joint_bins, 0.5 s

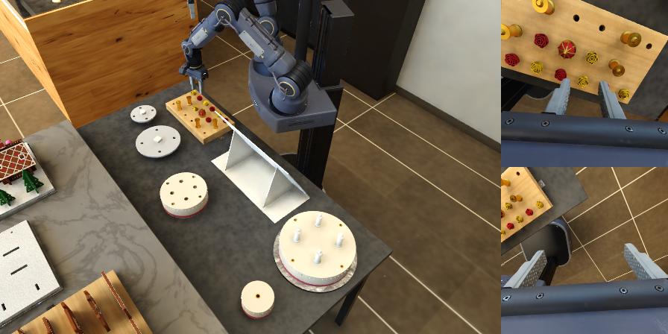R joints 23 5 1 93 -19 74 -18, 376 -424 392, 0 0 -100, 0 -100 0, 110. L joints -47 64 -8 85 -11 45 91, 409 -130 158, -1 0 -100, 64 -77 -1, 39. Torso joints 588. Base. Camera 499 1327 1235, -15 -65 -75, -97 23 0

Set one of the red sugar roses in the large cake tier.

128 128 128 128 128 128 128 255 117 185 130 77 135 125 145 91 128 128 128 128
